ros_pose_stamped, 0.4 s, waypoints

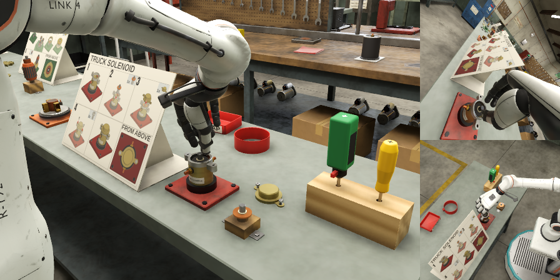R 585 122 127, 23 0 -97, 47 88 11, 19, tips 21 46 177, 30 87 178, 5 87 178, -18 88 173, -39 91 155. Base. Camera -64 -349 499, 75 51 -42, 55 -84 -4
pose: {position: {x: 0.5853, y: 0.1215, z: 0.1272}, orientation: {x: 0.246, y: 0.962, z: 0.028, w: 0.112}}
gripper: {position: 0.0192}
thumb: {thumb_x: 0.0215, thumb_y: 0.0463, thumb_z: 0.1767}
index: {index_x: 0.0298, index_y: 0.0869, index_z: 0.1777}
middle: {middle_x: 0.0055, middle_y: 0.0867, middle_z: 0.1782}
ring: {ring_x: -0.0177, ring_y: 0.0876, ring_z: 0.1728}
little: {little_x: -0.0390, little_y: 0.0905, little_z: 0.1550}
base: {forward: 0.0000, left: 0.0000, turn_left: 0.000}

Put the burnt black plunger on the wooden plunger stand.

pose: {position: {x: 0.5849, y: 0.1226, z: 0.1067}, orientation: {x: 0.246, y: 0.962, z: 0.028, w: 0.111}}
gripper: {position: 0.0191}
thumb: {thumb_x: 0.0217, thumb_y: 0.0458, thumb_z: 0.1762}
middle: {middle_x: 0.0055, middle_y: 0.0860, middle_z: 0.1778}
ring: {ring_x: -0.0177, ring_y: 0.0875, ring_z: 0.1728}
little: {little_x: -0.0395, little_y: 0.0903, little_z: 0.1551}
base: {forward: -0.0001, left: 0.0001, turn_left: 0.000}
